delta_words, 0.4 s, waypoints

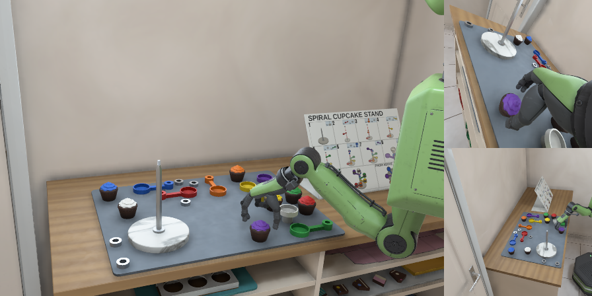R 138 606 1110, 0 100 0, -87 0 50, 75, tips 15 2 124, 23 91 126, 7 91 126, -10 40 65. Base. Camera 671, 2 34 94, 100 -5 0

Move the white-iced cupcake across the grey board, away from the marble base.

R left 30 up 40 away 20 tipaway 0 open 1t500500500i500500500m500500500r500500500 B500500500
